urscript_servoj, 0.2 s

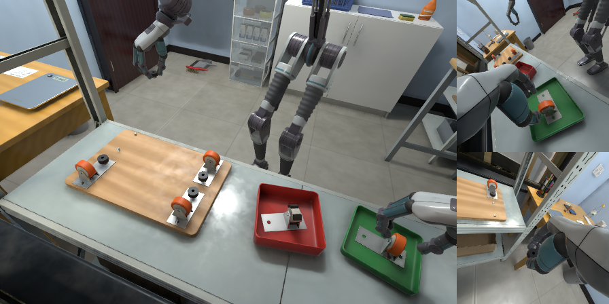R joints 113 72 -123 132 26 -68 101, 553 -326 845, 0 1 -100, 94 -34 0, 19, tips 22 38 153, 34 79 154, 9 76 154. L joints 58 72 -49 77 117 -74 -96, 589 573 804, 1 -1 -100, -7 100 -1, 48, tips 22 -23 153, 34 -92 155, 9 -92 155. Torso joints 475. Base. Camera 1033 414 1253, -58 -43 -69, -65 76 7
servoj([1.9780, 1.2498, -2.1475, 2.3002, 0.4570, -1.1818, 1.7699]) # right
rq_move(214) # right
set_thumb([0.022, 0.038, 0.153]) # right
set_index([0.034, 0.079, 0.154]) # right
set_middle([0.009, 0.076, 0.154]) # right
servoj([1.0138, 1.2628, -0.8578, 1.3423, 2.0469, -1.3002, -1.6831]) # left
rq_move(151) # left
set_thumb([0.022, -0.023, 0.153]) # left
set_index([0.034, -0.092, 0.155]) # left
set_middle([0.009, -0.092, 0.155]) # left
set_torso([0.475])
set_base([0.000, 0.000, 0.0000])

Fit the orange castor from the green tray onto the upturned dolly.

rq_move(247) # right
set_thumb([0.022, 0.049, 0.150]) # right
set_index([0.032, 0.074, 0.153]) # right
set_middle([0.009, 0.071, 0.152]) # right
servoj([1.0140, 1.2628, -0.8584, 1.3433, 2.0457, -1.2997, -1.6813]) # left
set_thumb([0.022, -0.024, 0.153]) # left
set_base([0.000, 0.000, 0.0001])
